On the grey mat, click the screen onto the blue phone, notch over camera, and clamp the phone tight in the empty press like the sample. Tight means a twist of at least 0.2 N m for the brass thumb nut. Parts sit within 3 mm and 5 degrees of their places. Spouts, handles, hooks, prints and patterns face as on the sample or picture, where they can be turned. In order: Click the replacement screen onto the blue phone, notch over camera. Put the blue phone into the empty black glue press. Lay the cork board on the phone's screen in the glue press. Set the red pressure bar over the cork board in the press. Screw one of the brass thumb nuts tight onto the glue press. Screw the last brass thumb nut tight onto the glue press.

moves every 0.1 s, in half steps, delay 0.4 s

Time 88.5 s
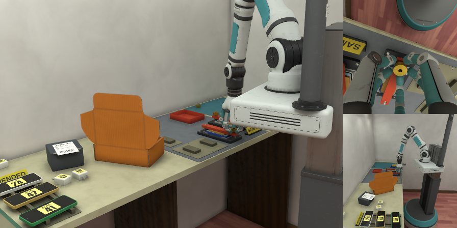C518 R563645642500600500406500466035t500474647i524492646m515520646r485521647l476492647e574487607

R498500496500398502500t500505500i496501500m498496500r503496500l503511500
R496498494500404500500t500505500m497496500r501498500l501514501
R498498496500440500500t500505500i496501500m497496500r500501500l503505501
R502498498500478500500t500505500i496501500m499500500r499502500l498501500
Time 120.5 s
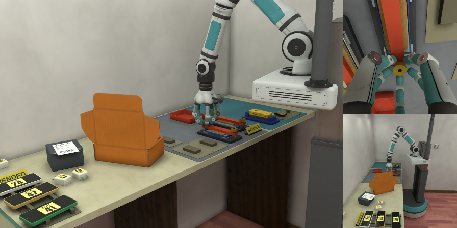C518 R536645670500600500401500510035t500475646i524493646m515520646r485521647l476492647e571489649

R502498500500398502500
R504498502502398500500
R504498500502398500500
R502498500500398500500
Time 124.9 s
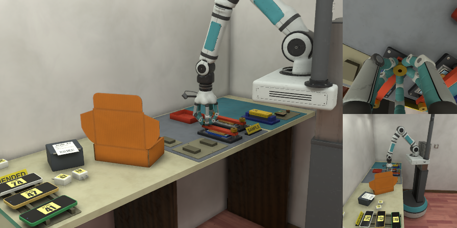C518 R536645670500600500599500513023t500481646i519494646m511516646r488516646l482494646e571489649

Rt500499499i500500499m500500499r500500499l500500499
Rt500498499i502499499m501502499r498501499l498499499
Rt500497500
R504498500500480502500t500499500m501501500r499501500
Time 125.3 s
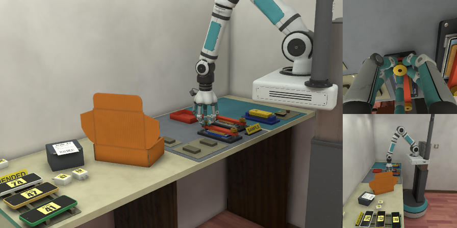C518 R536645670500600500593500464027t500479646i521494647m513517646r487518647l480494646e571489649

R504498500500440502500t500499501i502499501m501501501r499502501l498499501
R504498500502408500500
R502500500502398500500t500499501
R502500500500398500500m500501500l499500500
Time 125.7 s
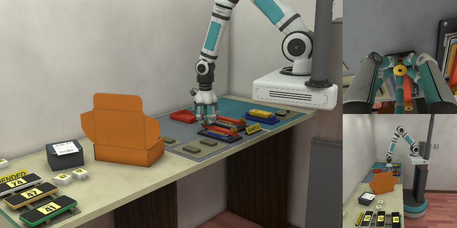C518 R536645670500600500594500466031t500476646i523493646m514519645r486518646l478493645e571489649

R502498500500398500500t500499500l499500500
R504498500500398500500
R504498500500398500500
R502498500500398500500
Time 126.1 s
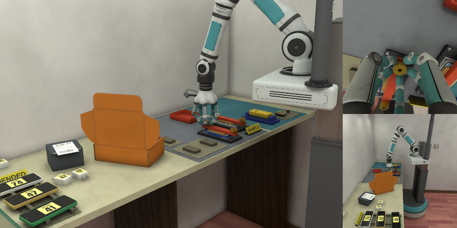C518 R536645670500600501595500532034t500475647i524492647m515520646r485520647l477492646e571489649

R502498500500398500500
R502500500500398500500
R502500500500398500500
R502498500500396500500
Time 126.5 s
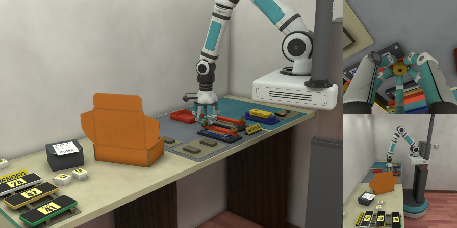C518 R536645670500600500545500589034t500475646i524492647m514521646r485520647l476492646e571489649

R502498500500396500500
R504498500500398500500
R504498500500398500500
R502498502500398500500
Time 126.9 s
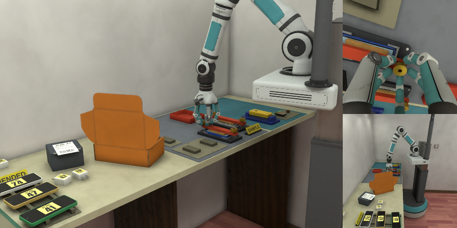C518 R536645670500600500469500595034t500475646i524492647m514521646r485520647l476492646e571489649

R502498502500398500500
R502498500500398500500
R502498500500398500500
R502498500500396500500
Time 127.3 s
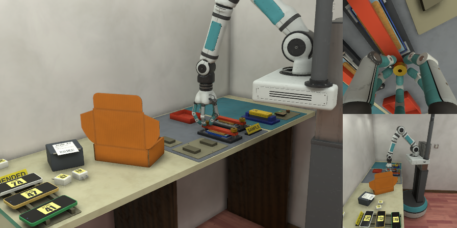C518 R536645670500600500411500546034t500475646i524492647m514521646r485520647l476492646e571489649

R502498500500396500500
R502498500500398500500
R502500500500398500500
R502500500500398502500
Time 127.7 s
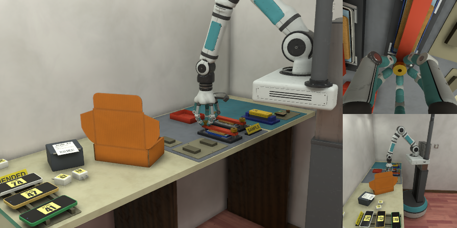C518 R536645670500600500405500470034t500475646i524492647m514521646r485520647l476492646e571489649

R502498500500398502500
R504498500502398500500
R504498500502398500500t500501500i498500500r501499500l501500500
R502498500500398500500t500505500i495501500m498497500r503496500l504501500
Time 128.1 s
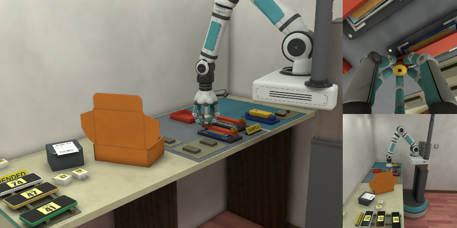C518 R536645670500600500453500412034t500475646i524492647m514521646r485520647l476492646e571489649

R502498500500398500500
R502498500500424500500t500505500i495502499m498497500r503496499l504501500
R502498500500466500500t500500499i495502500m498496500r501499500l504501500
Rt500499499i499500499l504502500
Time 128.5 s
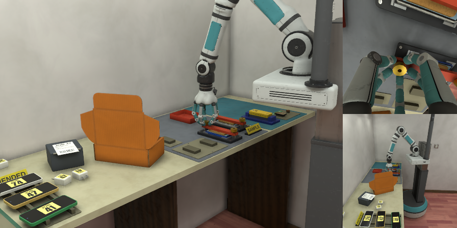C518 R536645670500600500529500404034t500475646i523492647m514520646r486520647l477492646e571489649

Rt500502499i497500498m500499499r503498498l502501499
Rt500510496i487503493m494491494r509490493l511504493
R504500500500528500500t500516492i478507487m488484488r514482487l520507487
R504498500500570500500t500513494i481506489m490486491r512485490l517506490
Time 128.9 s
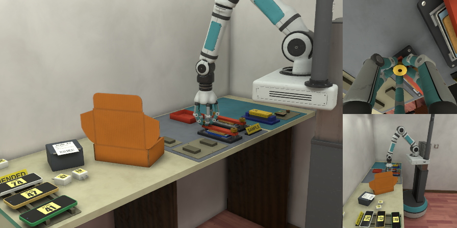C518 R536645670500600500567500426027t500478646i520494648m512517647r486517647l480493647e571489649

R504498500500596502500l516505491
R504498500500604502500t500514493i479506488m488485490r513484489l518505489
R504496500498606500500t500516491i476507485m486482487r515481486l522506487
R504498500498606500500t500517491i475508484m485481486r516480485l523507486
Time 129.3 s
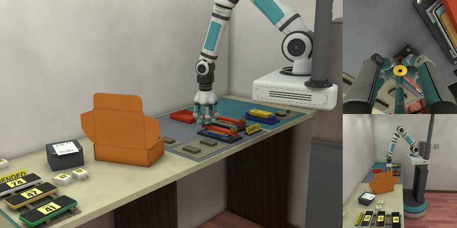C518 R536645670500600500546500411024t500481646i519494646m512516645r488515646l482494646e571489649

R504498500500606500500t500517490
R504496498500604500500i475507484l522507486
R502496498500602500500
R502496500500594500500
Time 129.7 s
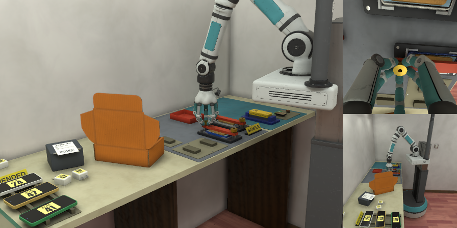C518 R536645670500600500469500405023t500481646i519495646m512516645r488515646l482494646e571489649

R502496500500586500500
R502496500500584500500
R502496500500582500500
R502496500500582502500
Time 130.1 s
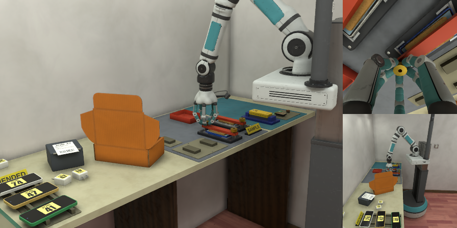C518 R536645670500600500412500452023t500481646i519495646m512516646r487515646l482494646e571489649

R502496500500582502500
R502496500500582500500
R502496500500584500500
R502496500500584500500
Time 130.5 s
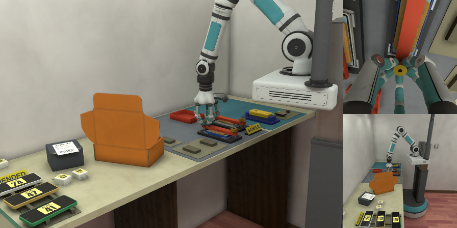C518 R536645670500600500401500513023t500481646i519495646m512516646r488515646l482494646e571489649

R502496500500582502500
R502496500500582502500t500517490m485482486r517481484
R502496500500582500500
R502496500500582500500
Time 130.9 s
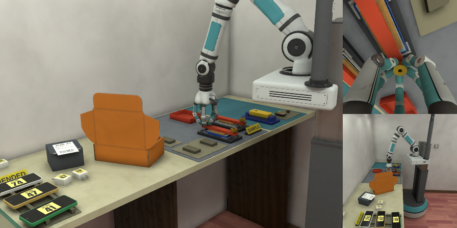C518 R536645670500600500428500569023t500481646i519495646m512516646r488515646l482494646e571489649

R502496500500582500500
R502496500500584500500
R502496502500584500500
R502496502500582502500
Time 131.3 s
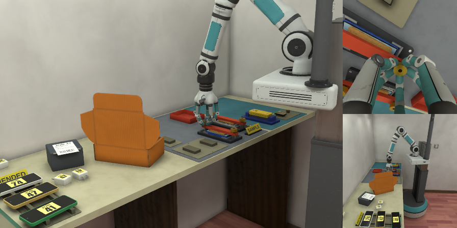C518 R536645670500600500482500598023t500481646i519495646m512516646r488515646l482494646e571489649

R502496500500582502500t500516491i477506486m487484488r516483487l519506489
R502496502500582500500r516483486l519506488
R502496502500582500500t500513493i482505489m489488491r513486490l514504492
R502496502500584500500t500514492i480507488m487487490r513484489l517504491
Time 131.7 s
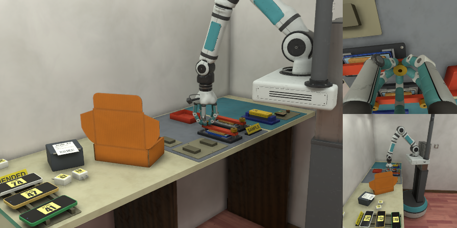C518 R536645670500600500543500590023t500481646i519495646m512516646r488515646l482494646e571489649

R504496502500584500500t500516491i478510486m483486488r512481487l520502489
R504496500500582500500t500518489i477512484m481485486r512477484l523500487
R504496500500576500500t500512494i485508491m488489492r508484491l516501492
R504496500500556500500t500503499i497503499m496498499r501496499l504499499
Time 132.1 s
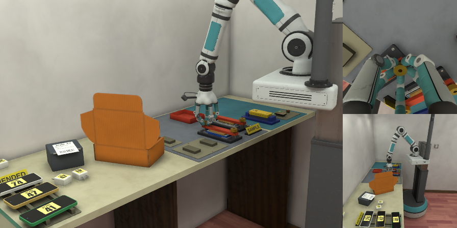C518 R536645670500600500588500548024t500481646i518492646m515514646r491518646l481498646e571489649

R502498500500488500500t500499500i501502500m499502500r498500500l500498500
Ri502503500m498503500l499497500
Rt500499500i502502500m498503500r497499500l500497500
Ri502501500m499502500r498500500l500498500
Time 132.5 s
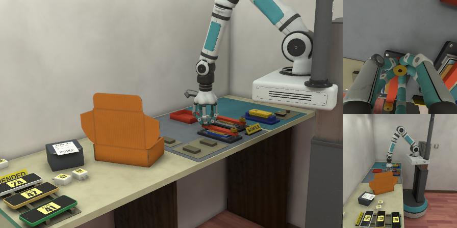C518 R536645670500600500600500497025t500481646i516488646m518512646r494519646l480501646e571489649

Rt500496500i504500500m501504500r497502500l497497500
Rt500495499i505500499m502504499r496503499l496497499
Rt500497500i503500500m501503500r498502500
Rt500498500i503501500m499502500r497501500l498497500
R504498500500484500500m498502501l499497501
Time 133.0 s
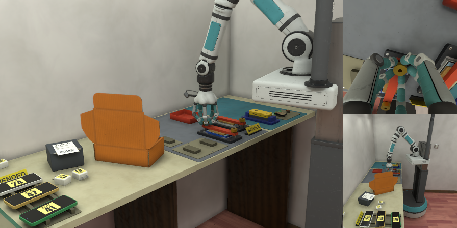C518 R536645670500600500599500511029t500479646i520490647m517516646r490520647l479498646e571489649

R504498500500444500500i502501500r497500500l500497501
R502498500500410500500m499501501
R502498500500398500500i501501500
R502496500500398502500l500499500
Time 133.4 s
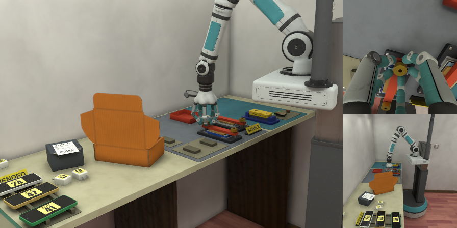C518 R536645670500600500599500512036t500474646i524490646m517519646r487522646l475495645e571489649

R504496500500398502500r500499500
R504498500500398500500
R504498500500396500500t500502500i498501500m497497499r501498500l503501500
R502498500500396500500t500506500i494502500m496496499r503495500l506502500
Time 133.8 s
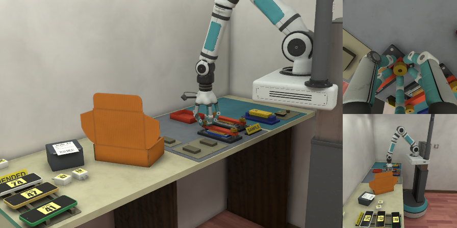C518 R536645670500600500571500570037t500474646i525491646m516521647r485522646l475493646e571489649

R502498500500410500500t500509500i491503500m497496500r505493500l504501500
R502498500500450500500t500504500i496501500m497497500r503496500l504501500
Rt500499500i498501500m501500500l504502500
Rt500502499i497501499m499497499r503498499l502501499
